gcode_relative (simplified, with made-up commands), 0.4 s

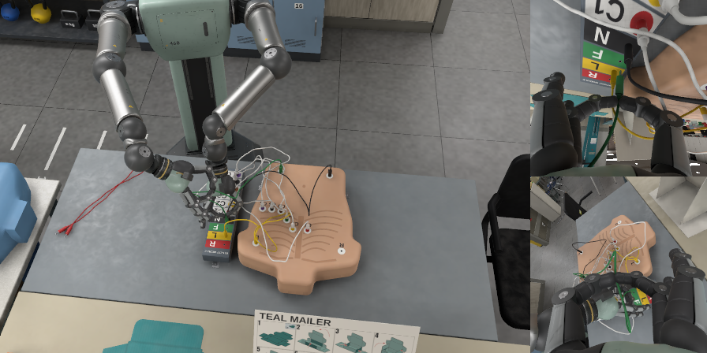R 804 31 335, 18 78 -60, 81 -46 -35, 0, tips 0 -12 130, 23 78 145, 0 2 132, -23 78 145. L 751 53 110, 56 3 -83, -6 100 0, 1, tips 0 10 129, 23 -82 144, 0 -9 131, -23 -77 145. Base. Camera 1675 83 1571, -59 7 -81, 14 99 -2

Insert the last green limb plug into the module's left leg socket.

T1 G91 G1 X6.1 Y-2.0 Z-11.0 A-0.4 B-0.2 C0.9 S0.0
T2 G91 G1 X-0.2 Y-0.3 Z-12.0 A0.0 B0.0 C0.0 S0.0
